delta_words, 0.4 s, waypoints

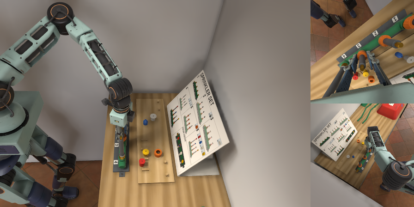R -85 823 581, -1 100 0, 28 0 96, 34. Base. Camera 912, 6 72 69, 100 -8 0

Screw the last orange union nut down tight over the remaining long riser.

R right 0 cw 1 open 12 B500500500
